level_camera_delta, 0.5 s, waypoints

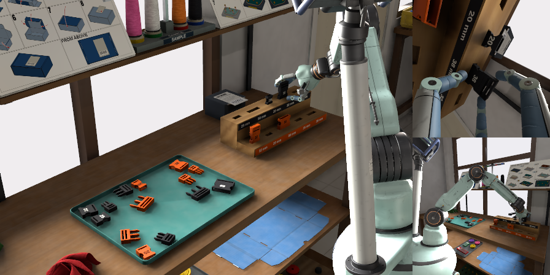R 290 737 1824, -60 60 54, -36 -80 48, 60, tips 0 -38 147, 33 19 147, -33 19 147. Base. Camera 879, 0 46 89, 100 1 0

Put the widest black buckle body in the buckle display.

R498478496503499499501t500500500i500500500m500500500 B500500500
